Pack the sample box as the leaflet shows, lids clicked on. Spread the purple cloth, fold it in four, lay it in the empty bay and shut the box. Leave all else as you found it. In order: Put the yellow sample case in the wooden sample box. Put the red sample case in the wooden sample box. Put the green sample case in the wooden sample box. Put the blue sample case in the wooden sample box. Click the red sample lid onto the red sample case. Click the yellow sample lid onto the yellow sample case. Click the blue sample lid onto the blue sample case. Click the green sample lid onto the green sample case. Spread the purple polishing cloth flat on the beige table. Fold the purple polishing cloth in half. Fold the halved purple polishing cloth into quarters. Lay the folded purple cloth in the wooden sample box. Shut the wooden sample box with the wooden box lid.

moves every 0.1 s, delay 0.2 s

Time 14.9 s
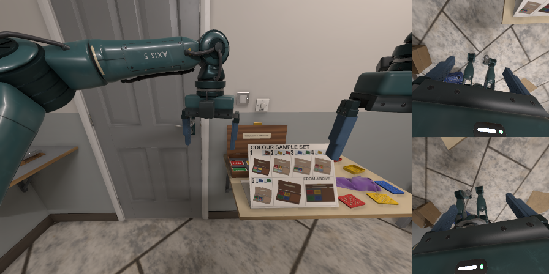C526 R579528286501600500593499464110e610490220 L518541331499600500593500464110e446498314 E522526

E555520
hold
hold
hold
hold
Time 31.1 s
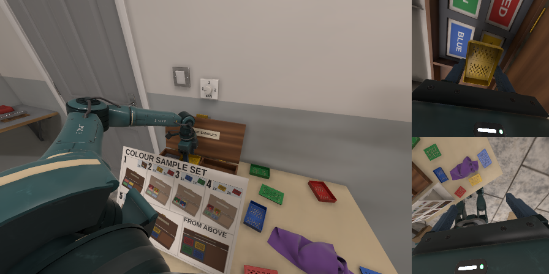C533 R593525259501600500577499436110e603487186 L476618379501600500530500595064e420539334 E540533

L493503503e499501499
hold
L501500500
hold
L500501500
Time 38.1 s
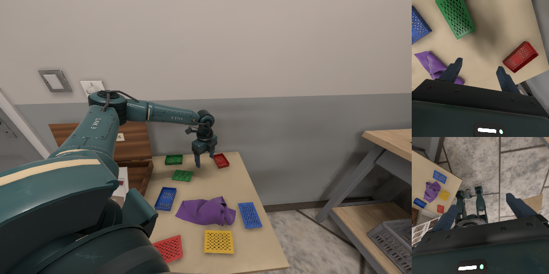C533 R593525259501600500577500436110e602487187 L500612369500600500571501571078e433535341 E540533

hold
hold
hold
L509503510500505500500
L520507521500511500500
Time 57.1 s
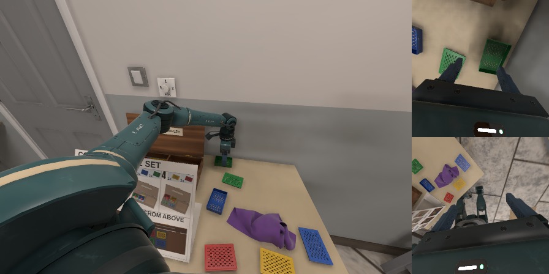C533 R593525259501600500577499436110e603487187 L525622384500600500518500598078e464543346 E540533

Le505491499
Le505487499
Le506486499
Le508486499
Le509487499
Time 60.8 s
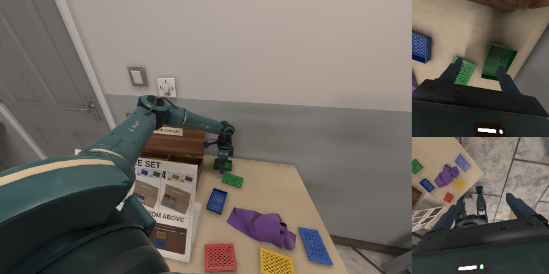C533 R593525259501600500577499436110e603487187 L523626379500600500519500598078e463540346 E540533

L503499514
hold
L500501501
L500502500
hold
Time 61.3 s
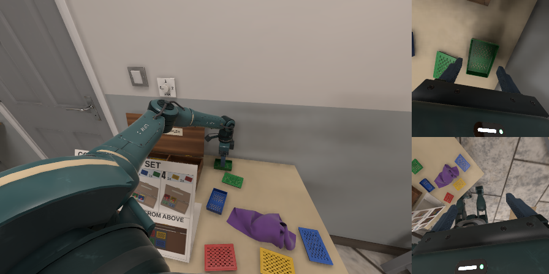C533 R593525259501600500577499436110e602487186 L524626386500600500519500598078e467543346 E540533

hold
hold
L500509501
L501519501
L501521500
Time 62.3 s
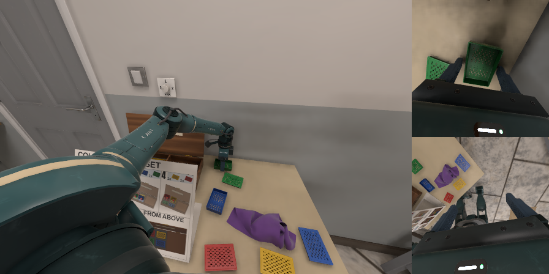C533 R593525259501600500577499436110e602487186 L524635386500600500519500598078e470548345 E540533

L500500500500500500478
hold
hold
hold
hold
hold
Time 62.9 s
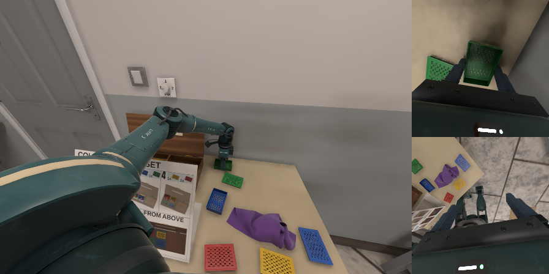C533 R593525259501600500577499436110e603487186 L524635386500600500519500598064e470548345 E540533

L500490500
L499479500
L496468497
L490463491500501500500
L478464480500503500500e463472500
L467470470499504501500
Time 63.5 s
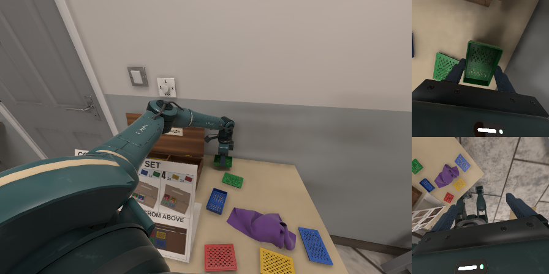C533 R593525259501600500577499436110e602487186 L522623385501600501520499598064e463540346 E540533

L459479463499505501500
L458488462499505500500
L463495466499504500500
L471499473499503501500
L484501485
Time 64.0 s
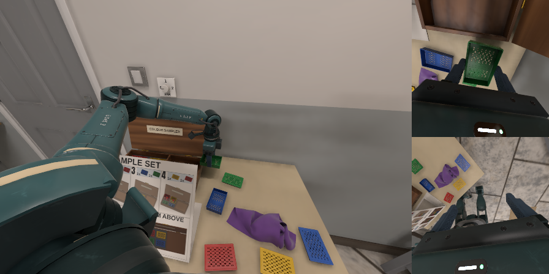C533 R593525259501600500577499436110e603487187 L503612367501600500527499596064e436533341 E540533

L494501495
hold
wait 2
B499503501
B497507503
B495513505
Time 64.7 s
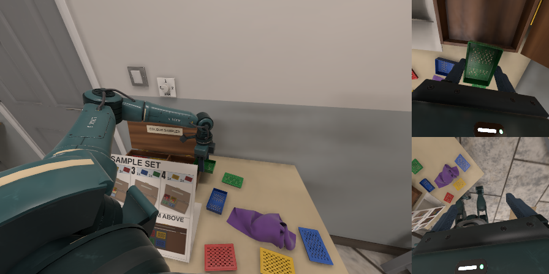C533 R593525259501600500577499436110e602487187 L499612363500600500529500596064e431533340 E540533

B493518507
B492522509
B490526511
B488529513
B487532514
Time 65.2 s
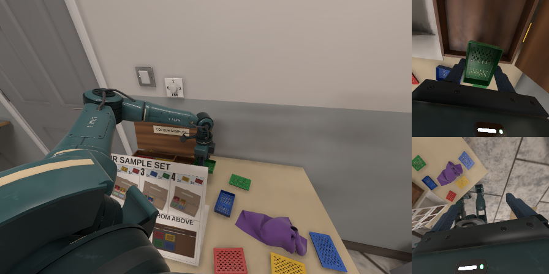C533 R593525259501600500577499436110e601487188 L499612363500600500529500596064e429533340 E540533

B486535515
B486537515
B485537516
B485537516
B485537516
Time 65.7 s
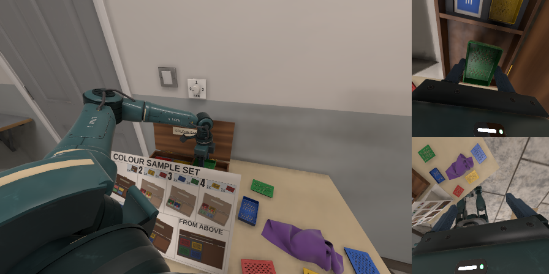C533 R593525259501600500577499436110e601487188 L499612363500600500529500596064e429533340 E540533

B486536515
B487533514
B488530513
B489527512
B490524510
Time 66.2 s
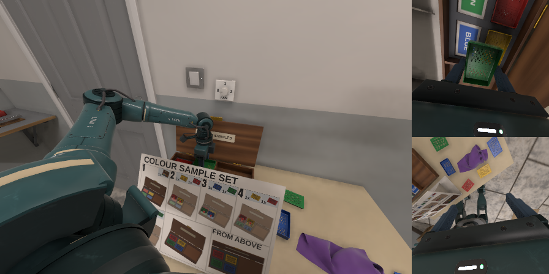C533 R593525259501600500577499436110e601487187 L499612363500600500529500596064e430533340 E540533

B492519508
B494515506
B497510504
hold
hold
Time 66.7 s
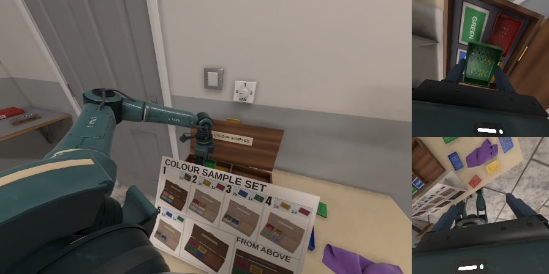C533 R593525259501600500577499436110e602487187 L499612363500600500529500596064e431533340 E540533

hold
hold
hold
hold
hold
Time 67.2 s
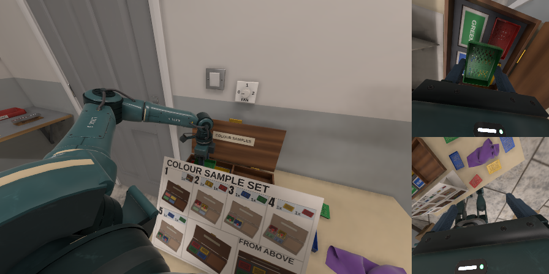C533 R593525259501600500577499436110e602487187 L499612363500600500529500596064e432533340 E540533

L481506501500502500500
L461512503500503500500
L451514503500503500500
L455513503500503500500
L473509502
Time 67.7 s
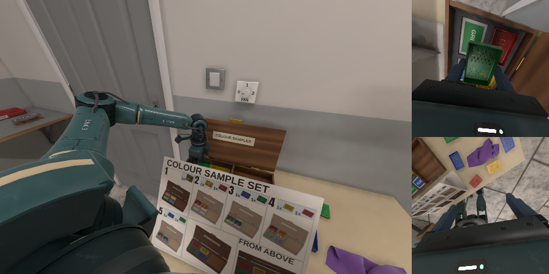C533 R593525259501600500577499436110e603487186 L489615364500600500531500595064e421537335 E540533

L490504501
L499502500
hold
hold
hold
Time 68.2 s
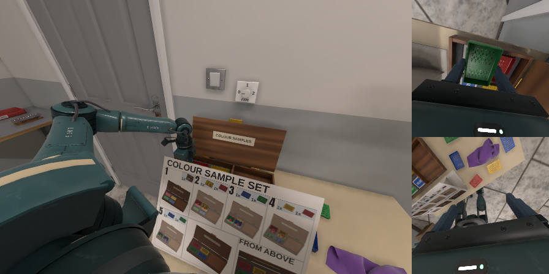C533 R593525259501600500577499436110e602487186 L479619365500600500534500594064e416539332 E540533

hold
hold
L501500500
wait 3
L504501493500501500500
L509504487
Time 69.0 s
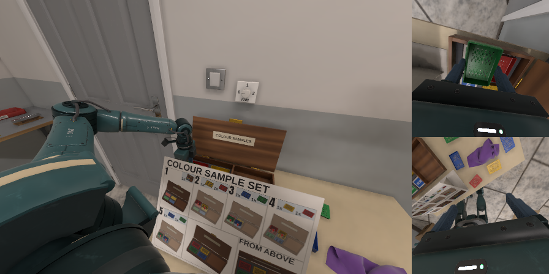C533 R593525259501600500577499436110e602487186 L479619365500600500533500594064e416539332 E540533

L511509485
L510514486
L506518491
L502520496
L500517500
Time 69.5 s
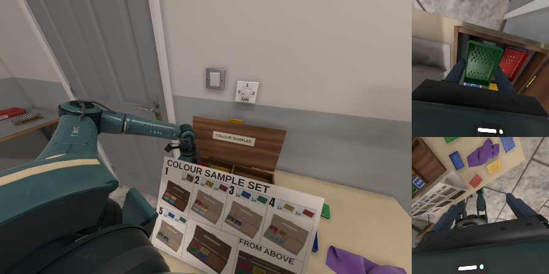C533 R593525259501600500577499436110e602487187 L483624358500600500534500594064e419540334 E540533

L500512501e501506502
L500509500e500506501
L500507500e500505501
L500506500e501503502
L500506500e503502501
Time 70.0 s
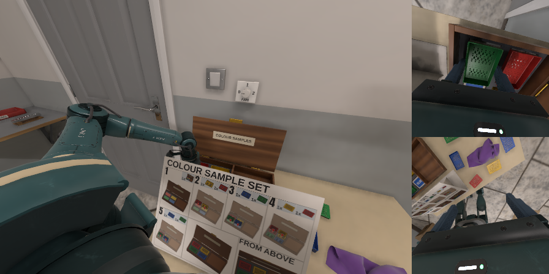C533 R593525259501600500577499436110e603487187 L483630358501600500534500594064e420542335 E540533

Le502500500
hold
hold
hold
L500500500
hold
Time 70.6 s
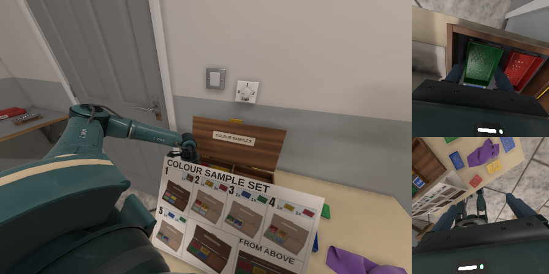C533 R593525259501600500577499436110e602487187 L483631358500600500534500594064e421542335 E540533

hold
hold
L500500500500500500510
L500500500500500500507
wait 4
L500489500500500500507
L500478499
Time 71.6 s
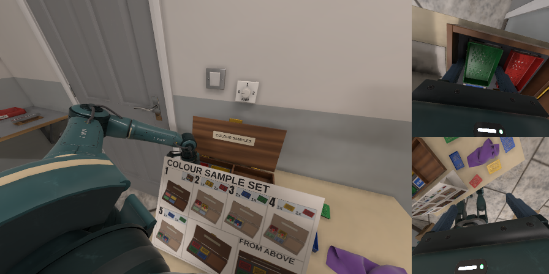C533 R593525259501600500577499436110e602487187 L483632358500600500534500594071e421542335 E540533

L500472500
L500472500
L501474500500502500500
L505478500500505500500
L518484501500514501500
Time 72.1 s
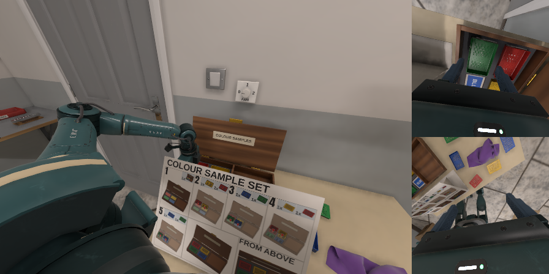C533 R593525259501600500577499436110e602487187 L484618358500600500535500594078e416540332 E540533

L532490502500523501500
L539495503500527500500e536489519
L539497503500528500500e536491517
L538496503500528500500e534493514
L537497502500528500500
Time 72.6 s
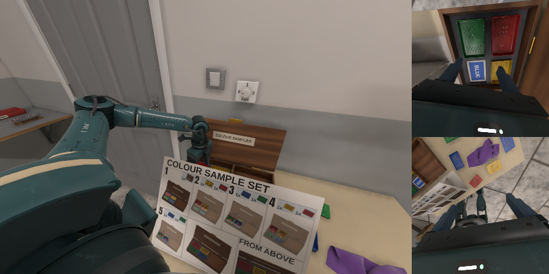C533 R593525259501600500577499436110e602487187 L499613359500600500568500573078e430536339 E540533

L532497501500524500500
L525498501500518499500
L514499501500510499500
hold
hold
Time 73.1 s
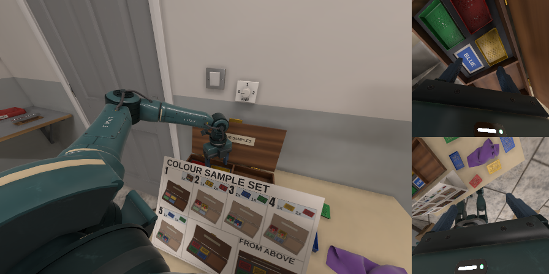C533 R593525259501600500577499436110e602487187 L514612360500600500591500542078e443535344 E540533

hold
L500500500
B500500499
B500497491
B501493477
B502488461
B502484447
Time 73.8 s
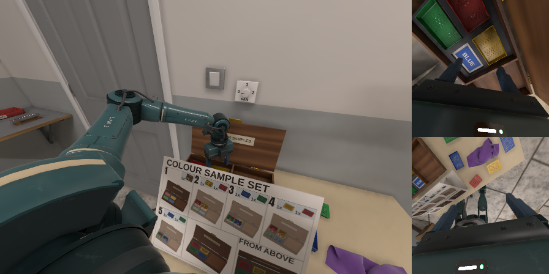C533 R593525259501600500577499436110e603487185 L514612360500600500591500542078e446535344 E540533

B502481437
B502480431
B502479429
B501480431
B501482438
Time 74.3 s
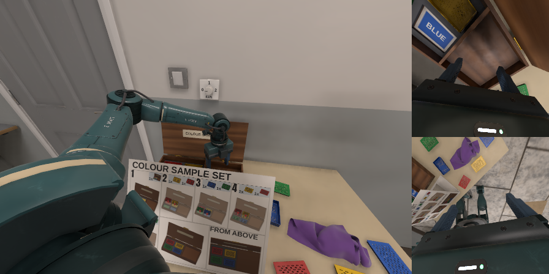C533 R593525259501600500577499436110e602487183 L514612360500600500591500542078e448535344 E540533

B501485449
B502489463
B501494479
hold
hold
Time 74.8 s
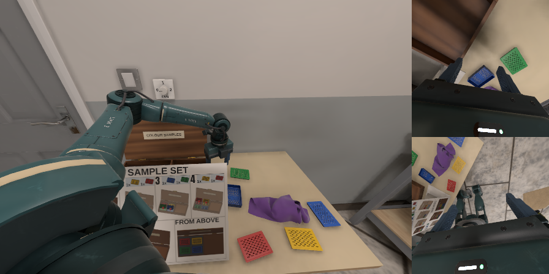C533 R593525259501600500577500436110e602487186 L514612360500600500591500542078e444535344 E540533

hold
hold
hold
hold
hold
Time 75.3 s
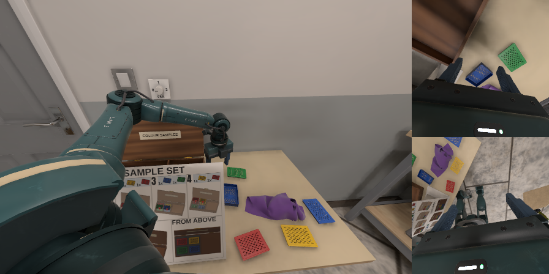C533 R593525259501600500577499436110e602487187 L514612360500600500591500542078e443535344 E540533

L510506489500510500500
L520512477500521500500
L524515472500525500500
L524515473501525500500
L524515473501525500500
